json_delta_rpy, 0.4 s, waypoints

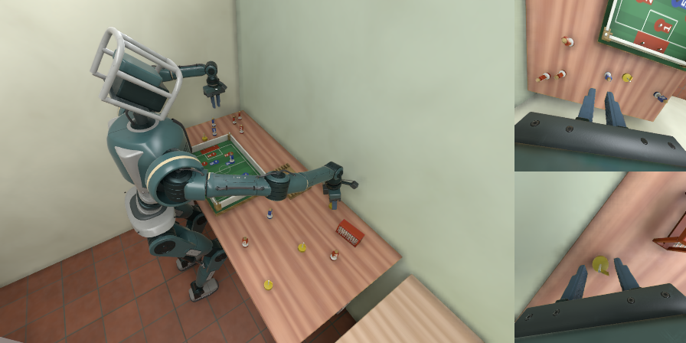R 653 -403 38, 18 -15 -97, -62 -79 1, 50. L 459 394 204, 0 -1 -100, -100 -6 0, 19. Base. Camera -17 -766 925, 39 58 -72, 84 -54 1

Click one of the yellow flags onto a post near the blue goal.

{"right": {"position": {"x": -0.2, "y": 0.7, "z": -23.3}, "rotation": {"roll": 0.0, "pitch": -0.1, "yaw": 0.0}}, "left": {"position": {"x": 0.0, "y": 0.1, "z": -0.1}, "grip": 0.18}, "base": {"forward": 0.0, "left": 0.1, "turn_left": 0.0}}
